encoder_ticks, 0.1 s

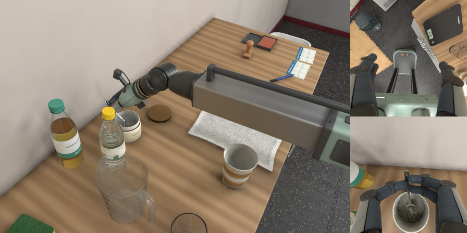R joints 53 85 261 12 -41 75, 582 -833 92, 52 -48 -70, -69 -72 -2, 2, tips 0 -11 130, 12 8 131, -12 8 131. L joints -24 114 172 0 -114 114, 541 -53 325, 0 0 -100, 0 -100 0, 126, tips 0 75 145, 12 -74 147, -12 -74 147. Torso joints 715. Camera 669 -140 712, -29 -66 -69, -93 36 5
2655,3014,261,2181,1586,2899,2,0,-11,130,12,8,131,-12,8,131,1771,3350,172,2047,746,3349,126,0,75,145,12,-74,147,-12,-74,147,715

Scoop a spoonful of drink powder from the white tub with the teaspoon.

2648,3021,268,2131,1543,2944,0,0,-8,128,12,6,130,-12,7,129,1771,3350,172,2047,746,3349,126,0,75,145,12,-74,147,-12,-74,147,715
